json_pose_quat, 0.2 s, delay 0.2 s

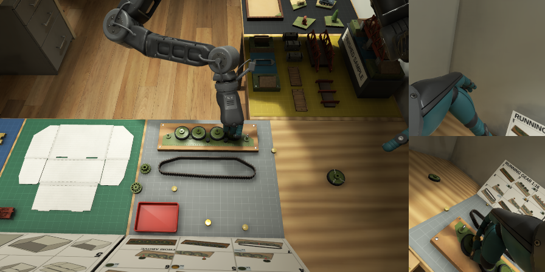R 482 -102 48, 5 1 -100, 98 17 6, 4, tips 17 33 106, 18 59 108, 6 45 63, -10 42 56. L 751 165 371, 59 -51 -63, -73 -67 -15, 96, tips 15 12 123, 21 -106 124, 4 -106 125, -13 -107 122. Base. Camera 926 -165 748, -52 -3 -86, -2 100 -2
{"right": {"position": [0.482, -0.102, 0.048], "rotation": [0.018, 0.642, 0.766, 0.021], "gripper": 0.004, "thumb": [0.017, 0.033, 0.106], "index": [0.018, 0.059, 0.108], "middle": [0.006, 0.045, 0.063], "ring": [-0.010, 0.042, 0.056]}, "left": {"position": [0.751, 0.165, 0.371], "rotation": [0.111, 0.813, -0.393, 0.415], "gripper": 0.096, "thumb": [0.015, 0.012, 0.123], "index": [0.021, -0.106, 0.124], "middle": [0.004, -0.106, 0.125], "ring": [-0.013, -0.107, 0.122]}, "base": [0.000, 0.000, 0.000]}

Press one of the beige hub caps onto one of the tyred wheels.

{"right": {"position": [0.482, -0.102, 0.045], "rotation": [0.017, 0.640, 0.768, 0.015], "gripper": 0.000, "thumb": [0.018, 0.043, 0.102], "index": [0.020, 0.048, 0.102], "ring": [-0.010, 0.043, 0.056]}}
